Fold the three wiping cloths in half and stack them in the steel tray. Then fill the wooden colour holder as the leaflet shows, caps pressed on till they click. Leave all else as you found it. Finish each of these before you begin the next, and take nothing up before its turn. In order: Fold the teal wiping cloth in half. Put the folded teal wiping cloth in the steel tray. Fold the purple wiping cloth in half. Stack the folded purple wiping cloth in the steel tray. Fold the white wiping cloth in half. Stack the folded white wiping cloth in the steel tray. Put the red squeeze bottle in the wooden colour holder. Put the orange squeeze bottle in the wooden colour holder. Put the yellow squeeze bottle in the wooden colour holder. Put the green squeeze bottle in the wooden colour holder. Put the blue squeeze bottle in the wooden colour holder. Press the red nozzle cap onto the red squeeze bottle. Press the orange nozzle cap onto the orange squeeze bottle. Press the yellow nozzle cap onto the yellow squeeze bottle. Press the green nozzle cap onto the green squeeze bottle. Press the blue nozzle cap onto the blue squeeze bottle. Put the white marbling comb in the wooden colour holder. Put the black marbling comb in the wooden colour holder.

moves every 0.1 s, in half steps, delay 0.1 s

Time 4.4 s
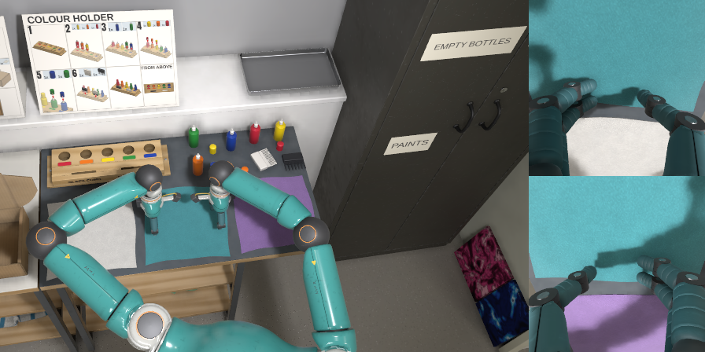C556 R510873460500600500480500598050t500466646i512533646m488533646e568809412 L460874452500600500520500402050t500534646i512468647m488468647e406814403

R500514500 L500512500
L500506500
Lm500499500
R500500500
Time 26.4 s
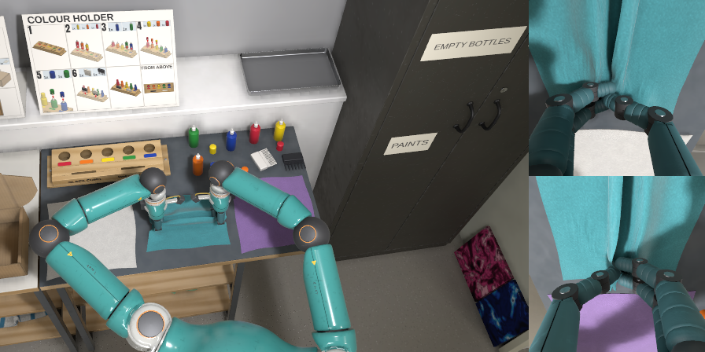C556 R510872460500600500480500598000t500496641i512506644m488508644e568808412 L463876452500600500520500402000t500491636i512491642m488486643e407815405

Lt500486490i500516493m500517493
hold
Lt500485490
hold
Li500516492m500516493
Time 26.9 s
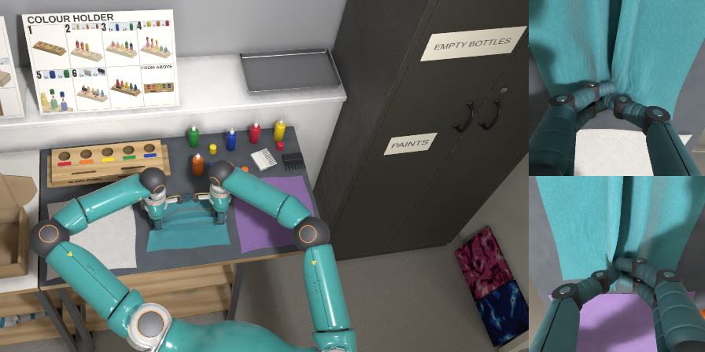C556 R510872460500600500480500598000t500496641i512506644m488508644e568808412 L463876452500600500520500402000t500490637i512492643m488488643e407815405

Lt500485489i500517492
Lt500485489i500518492m500512495
hold
R500498500 L500500500t500484488m500513495
L500498500i500519491m500513494
R500496500 L500494500
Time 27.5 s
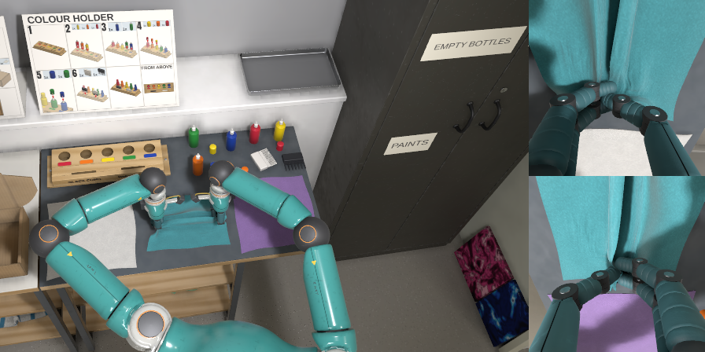C556 R510872460500600500480500598000t500496641i512506644m488508644e568808412 L463876452500600500520500402000t500489638i512492644m488493642e407815405

R501494502 L500490500m500513494
R501494502 L500488500i500520490
R500494500 L500486500
R500492500 L498484501
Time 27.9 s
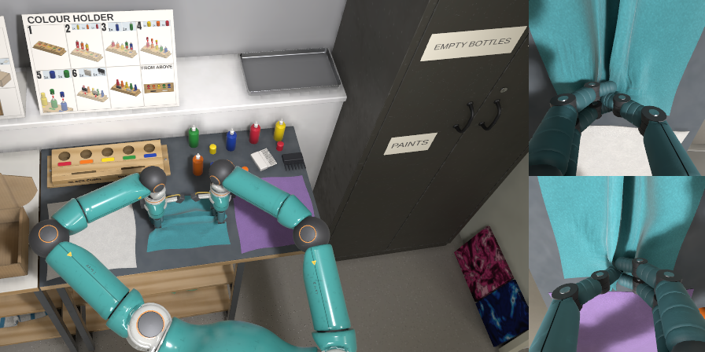C556 R510871460500600500480500598000t500496641i512506644m488508644e568808412 L463874452500600500520500402000t500489638i512492644m488494642e407815404

R500492500 L498484501i500520490
R500492500 L500484500t500485488
R500492500 L502484499
R500492500 L500486500
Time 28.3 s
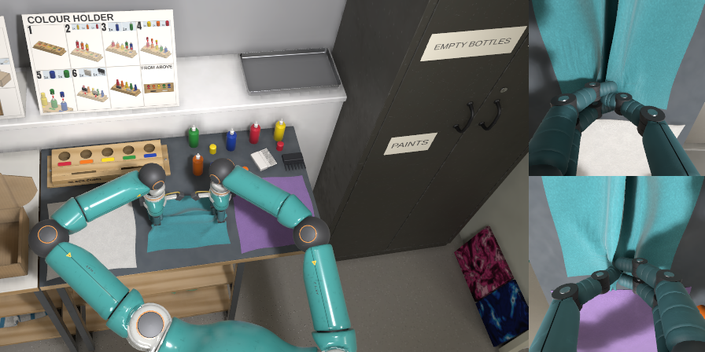C556 R510870460500600500480500598000t500496641i512506644m488508644e568807412 L462871452500600500520500402000t500489639i512492644m488495642e407814404

R500494500 L501488502i500520490m500513494
R500496500 L501490502t500489489i500519490m500512494
L500492500t500495493i500514494m500507497
Lt500500497i500509496m500502499
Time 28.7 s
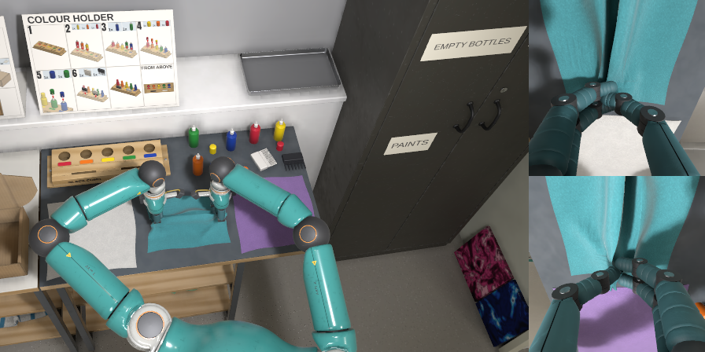C556 R510868460500600500480500598000t500496641i512506644m488508644e567807412 L463868452500600500520500402000t500489638i512493644m488495642e407814404

Lt500504501i500504499m500497501
Lt500509504i500498501m500491503
R500500500 Lt500512505i500495502m500488504
L500500500t500512505i500495502
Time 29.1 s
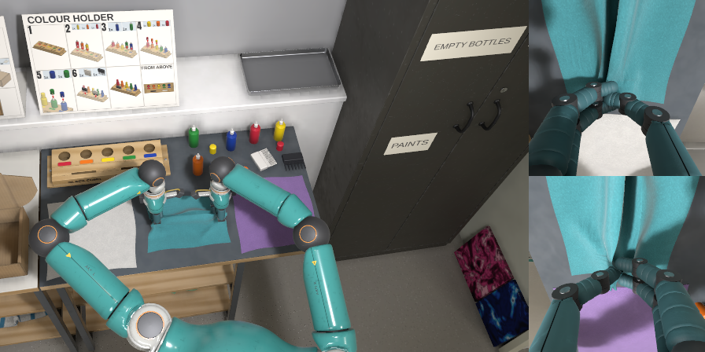C556 R510868460500600500480500598000t500496641i512506644m488508644e567807412 L462868452500600500520500402000t500493639i512493645m488494643e407814404

Lt500517506i500491502m500486504
Lt500532507i500479503m500478504
Lt500536503i500471501m500474501
Lt500533500i500474500m500477500
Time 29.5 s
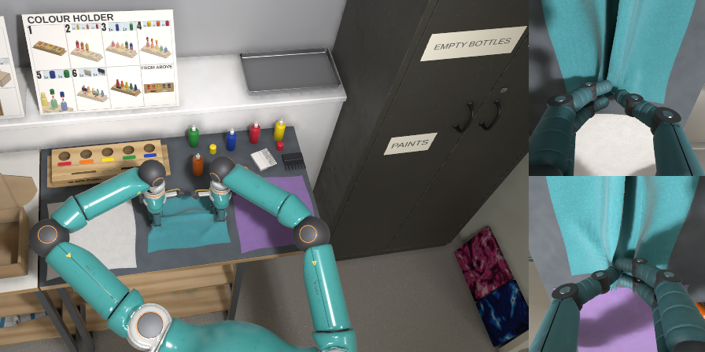C556 R510868460500600500480500598000t500496641i512506644m488508644e567807412 L462868452500600500520500402012t500511645i512483647m488480647e407814404

Lt500520499i500484499m500486499
hold
hold
Lm500500499
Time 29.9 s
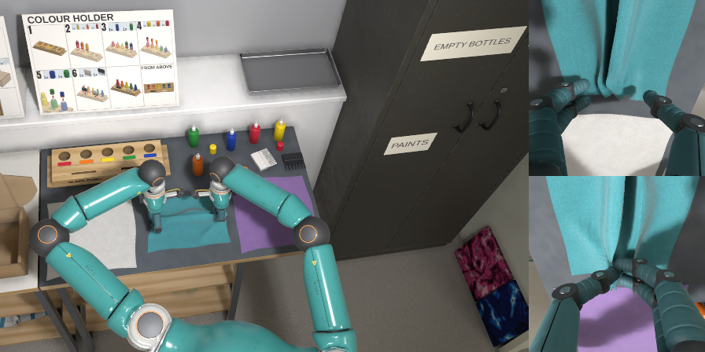C556 R510868460500600500480500598000t500496641i512506644m488508644e567807412 L462868452500600500520500402067t500542645i512459647m488458647e407814404

Lm500501500
Lt500500501i500501500
Lt500499500
hold
Lt500499500
L500502500
L501506502
L499510503
L499510504
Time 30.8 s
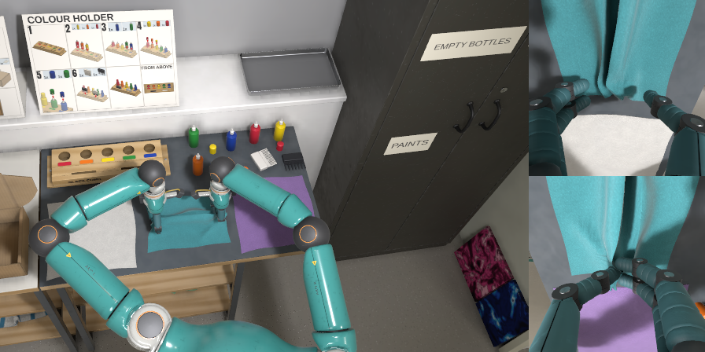C556 R510868460500600500480500598000t500496641i512506644m488508644e567807412 L463868452500600500520500402066t500542645i512459647m488459647e407814404

L499506503
hold
L500500500
hold
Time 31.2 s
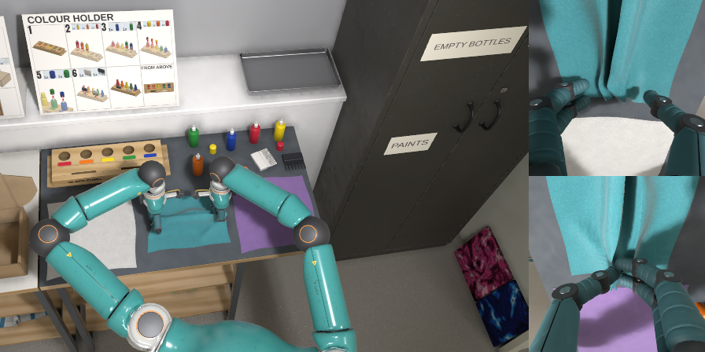C556 R510868460500600500480500598000t500496641i512506644m488508644e567807412 L462870453500600500520500402066t500542645i512459647m488459647e407814405

Lt500499500i500502500m500501500
R500502500 L500502500t500497500m500502500
R500504500 L500504500t500499500i500501500m500501500
R500510500 L500506500t500497500i500502500m500502500
R500514500 L500508500t500490499i500508499m500508499
R500516500 L501512502t500495500i500505500m500505500
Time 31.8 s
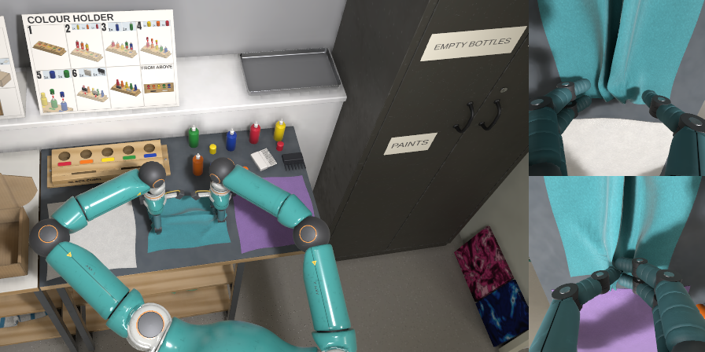C556 R510870460500600500480500598000t500496641i512506644m488508644e567807412 L462871453500600500520500402062t500539645i512461647m488460647e407815405

R499516498 L501514502m500502500
R499518498 L500514500t500490499i500509499m500509499
R500518500 L500514500t500499500i500501500m500501500
R500518500 L498514501t500492499i500507499m500507499
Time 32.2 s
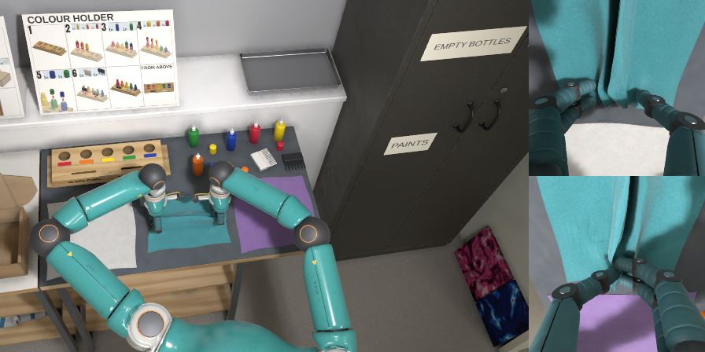C556 R510873460500600500480500598000t500496641i512506644m488508644e568809412 L462873453500600500520500402045t500530645i512469646m488468646e407815405

R500516500 L500514500t500504501i500499501m500499501
R500512500i500482491 L499512498i500499500
R501510502 L500508500
Li500498500
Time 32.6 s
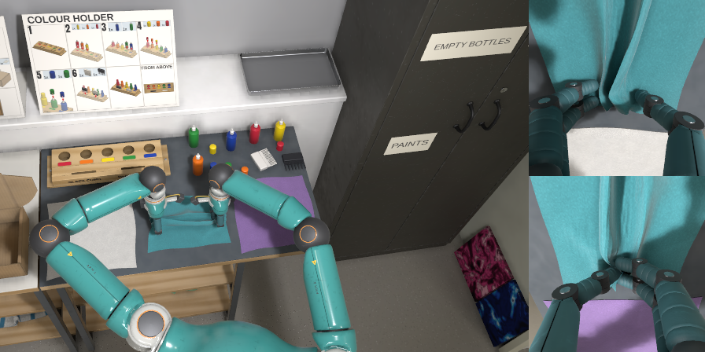C556 R510876459500600500480500598000t500496641i512506644m488507644e568811413 L462876453500600500520500402046t500532646i512469647m488469646e407816405

hold
R501506504 Lm500498500
L500506500
Lm500497501
Rt500518489i500486493m500483492 Lt500507500i500490501m500489501
Rt500495501i500507502m500505501 Lt500515500i500480500m500478500
Rt500464506i500533505m500533504 Lt500520500i500471499m500469499
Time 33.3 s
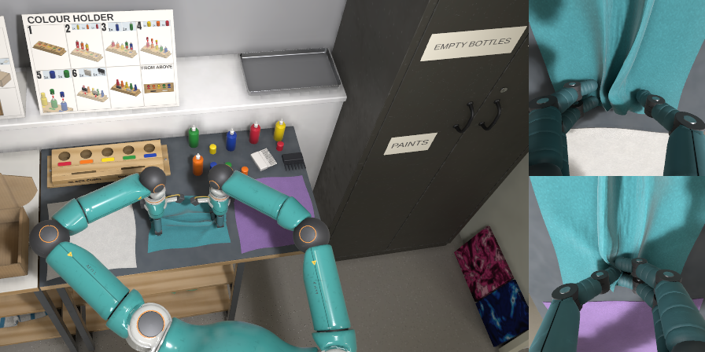C556 R510876459500600500480500598000t500496641i512506644m488507644e568811413 L462876453500600501520501402049t500535646i512468646m488469646e407816405

Rt500454505i500541504m500545502 Li500470498m500469498
Rt500452501i500537502m500546500 Li500476497m500474497
Rt500460496i500533497m500538496 Li500486497m500483497
Rt500469494i500528496m500529495 Li500504501m500490498
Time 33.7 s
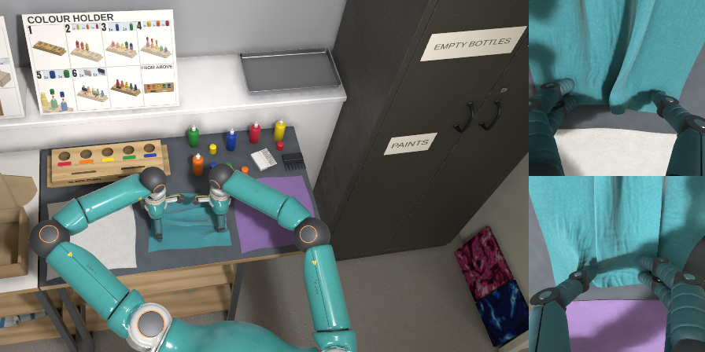C556 R510876460500600501480499598063t500459647i512537648m488540648e568811413 L463876453500600501520501402097t500553646i512438645m488441646e407816405

Rt500493498i500526495m500519495 Lt500496500i500505502m500499501
R501504502t500508502i500517496m500506498 Lt500489500i500511503m500512503
Rt500512503m500491502 Lt500478499i500518503m500522504
Rt500511502i500499501m500491504 Lt500468496i500528503m500530503
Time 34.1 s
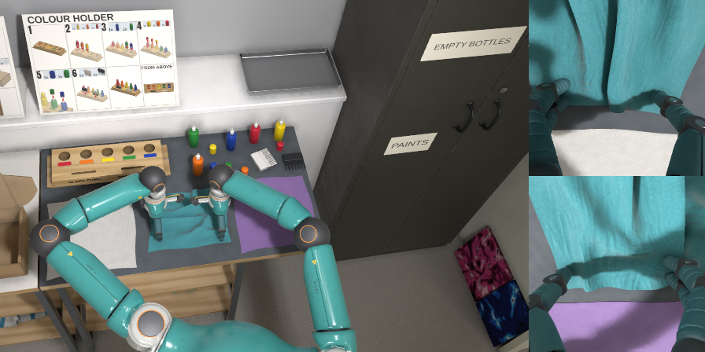C556 R510877460500600501480499598112t500437643i512564644m488568643e568811413 L462876453500600500520500402099t500552646i512437645m488434645e407816405

Rt500515501i500486504m500487504 Lt500466492i500531500m500532500
Rt500525500i500476504m500482503 Lt500479495m500525500
Rt500535496i500468502m500472501 Lt500531503i500492499m500492499
Rt500535494i500471499m500470500 Li500481499m500483499
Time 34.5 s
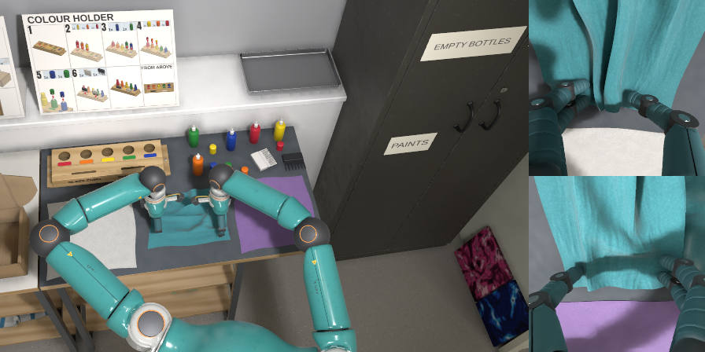C556 R510876460500600500480500598088t500451645i512555646m488557647e568811413 L462876454500600501520501402037t500516640i512463647m488461647e407816405

Rt500520496i500482499m500477499 Li500477499m500481499
Rt500506499i500491498m500485498 Li500480497m500483498
Rt500509499i500486497m500479496 Li500485498m500487498
Rt500503501i500492499m500486498 Lm500489498
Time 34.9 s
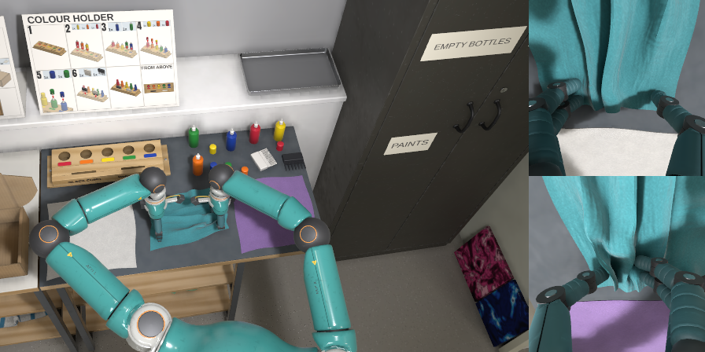C556 R510876460500600501480499598032t500482641i512528646m488535647e568811413 L463876453500600501519501402089t500553645i512446646m488449647e407816405

Rt500500502i500496501m500493500 Li500503501m500491499
Rt500498502i500500501m500498501 Li500508501
Rt500498502m500499501 Li500509501m500495500
Rt500498502i500501501 Li500507501m500497500
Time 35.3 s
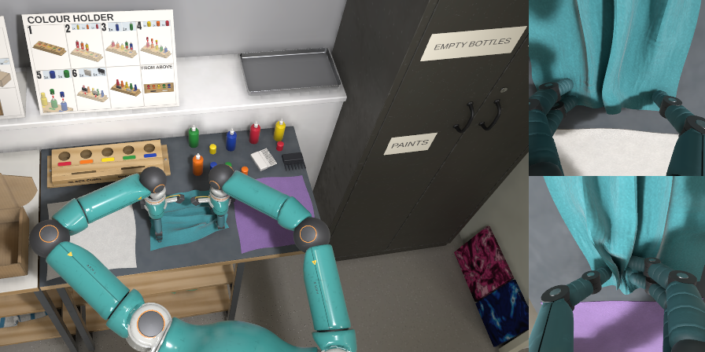C556 R510877460500600501480499598020t500485643i512521645m488524645e568811413 L462876453500600501520501402096t500554645i512441646m488442645e407816405

Rm500500501 Li500507501m500500501
Li500508501m500501501
Rt500498501 Li500508501m500503501
Li500508501m500504501
Lm500505501
R500502500t500497501i500502500 L499502498i500507501m500505501
R500496500t500488502i500509501m500508501 L499496498i500507501m500506500
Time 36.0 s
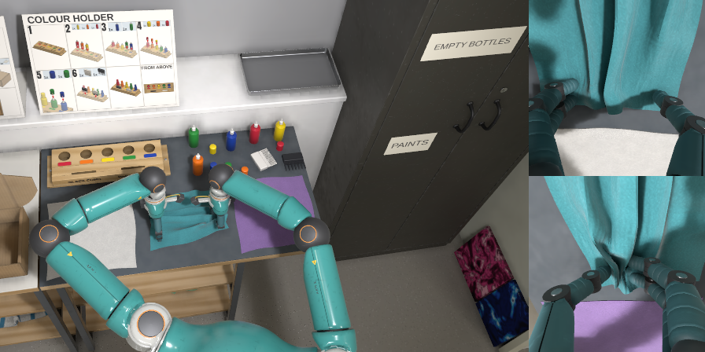C556 R510876460500600501480499598021t500484644i512521646m488523646e568811413 L462876453500600501520501402093t500554645i512446646m488442646e407816405

R500486500t500491502i500504501m500503501 L499488498m500507500
R500474500t500483500i500512500m500510500 L500476500i500503500
R499466498t500494500i500503500m500501500 L501468497t500497500i500503499m500505500
R501466496497500499500i500501500 L503466490498500501500t500496500i500502499m500505500
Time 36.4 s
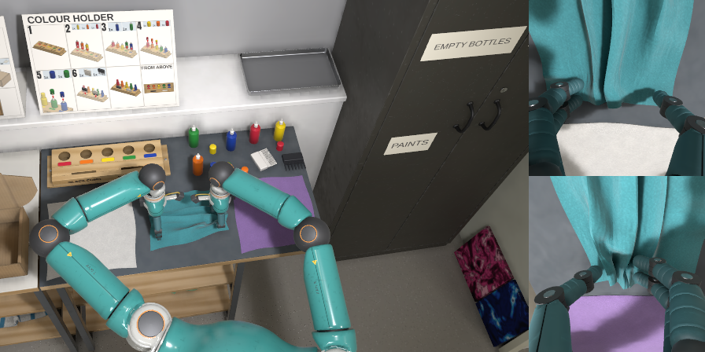C556 R510873460500600500480500598043t500470646i512530647m488530647e568810413 L462872453500600500520500402087t500554645i512452647m488448646e407815405

R503472490495500498500t500501500i500499500m500499500 L504472482496500499500t500496500i500504500m500506500
R504484482491500499500e495488498 L507486472491500499500t500496500m500505500
R504494475489500498500t500499500i500501500m500501500 L510496461489500498500t500491500i500505500m500505500
R506500475489500498500 L510498456489500498500t500496500i500504500m500505500
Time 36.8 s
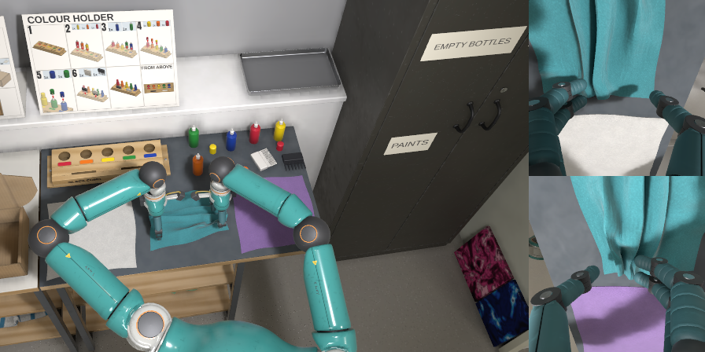C556 R511867457501600495480505598043t500470646i512530647m488529647e568807412 L464868448501600495520495402077t500549645i512456647m488455646e407814404

R505502473489500498500t500498500i500502500m500502500 L509500454487500498500t500492500i500505500m500505500
R505500473489502498500t500498500 L509500454487500498500t500493500i500505500m500505500
R505500473486500496500t500498500i500502500m500502500 L510500456489500498500t500495500i500505500m500505500
R505500477489500498500t500498500m500502500 L508500461489500498500t500495500i500505500m500505500
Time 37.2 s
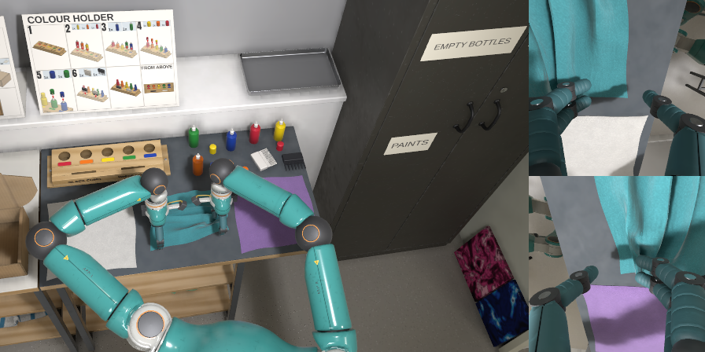C556 R512867450503599487481514597047t500468646i512531647m488531647e569807412 L466867438502599487520487403062t500540645i512462647m488460646e405814402

R504502482491500499500 L508500468489500498500t500495500i500505500m500505500
R504500486493500498500i500501500 L507500476493500498500t500495500m500505500
R501500491496500499500 L503500484496500499500t500495500i500504500m500504500
R501500496 L501500491t500499500i500501500m500501500
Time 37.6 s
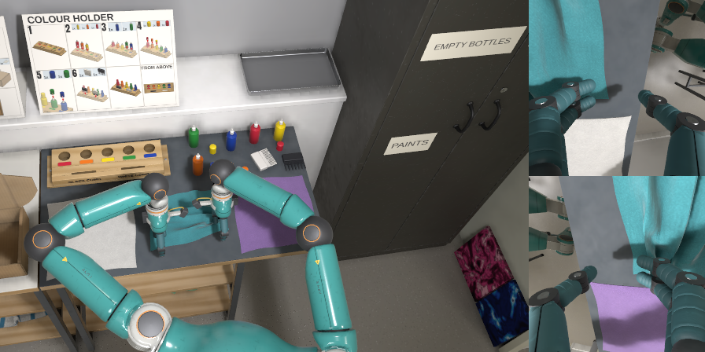C556 R513867447504598480481520596049t500466646i512532647m488532647e569807412 L468867431504598481519480404052t500535645i512467647m488466646e405814401

Lm500501500
hold
hold
R500502500 L500504500
R500506500 L499506498
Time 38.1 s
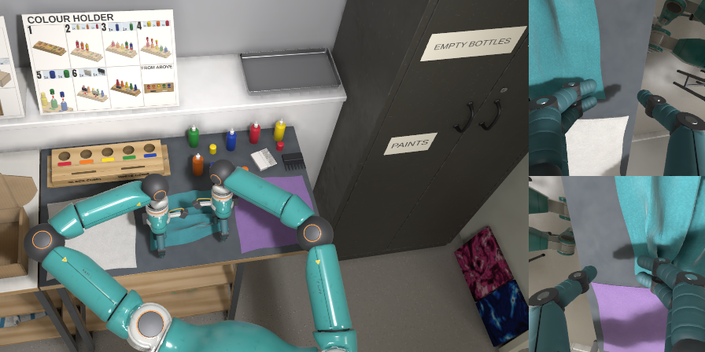C556 R513868446504598480481520596049t500466646i512533647m488533647e570807412 L468868431504598480519480404050t500534645i512467647m488467646e405814401

R502508499 L499508496
R502510499 L501510496
R503512501 L500512494
R503516501 L500514494
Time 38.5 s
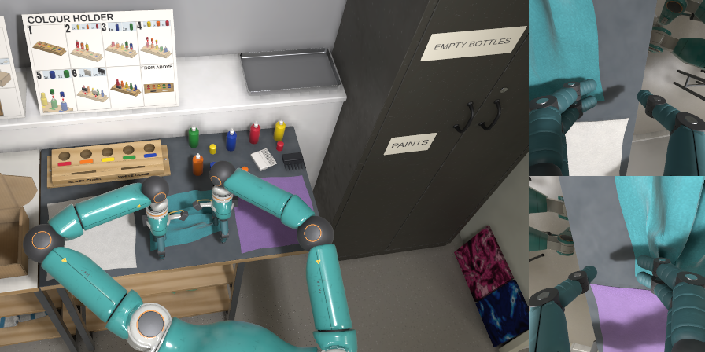C556 R513869446504598480481520596049t500466646i512533647m488533647e570808413 L468870430504598480519480404050t500534645i512467647m488467646e404815401

R502516499 L500514494
R502514499 L500514494
R500512500 L499512496
R500512500 L500510500
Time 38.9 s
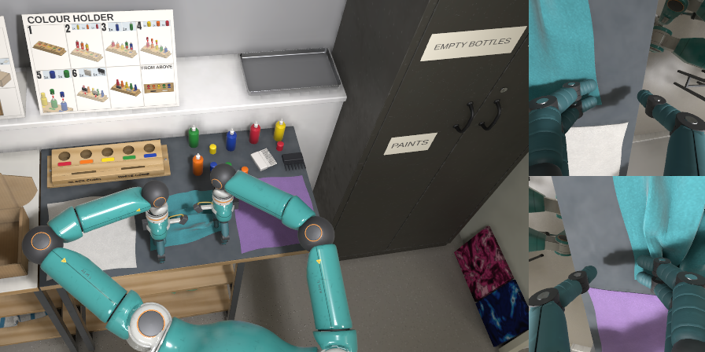C556 R514873446504598480481520596049t500466646i512533647m488533647e571810413 L468873428504598480519480404050t500534645i512467647m488467646e404815400

R500510500 L501508502
R500508500 L500506500
L500504500
Ri500501500
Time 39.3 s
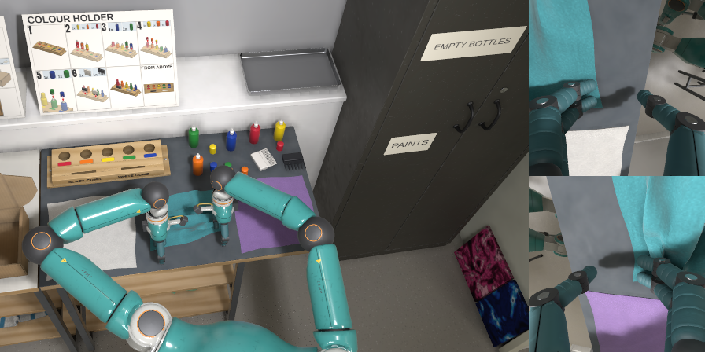C556 R514875446504598480481520596049t500466646i512532647m488533647e571811414 L468874428504598480519480404050t500534645i512467647m488467646e404816400

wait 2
R501500497m500501500e497492499 L501500497
R502500493 L501500496i500499500
R504502486i500501500 L500502494
R504502482 L501502491
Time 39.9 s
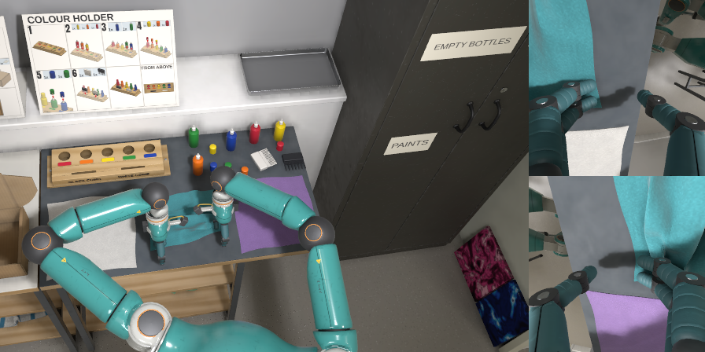C556 R514875445504598480481520596050t500466646i512533647m488533647e572809413 L468874428504598480519480404050t500534645i512467647m488467646e403816400

R503500480m500499500 L502500489
R504502475497500499500 L502500487i500502500
R506502475m500497500 L502500489
R506502475 L502500489
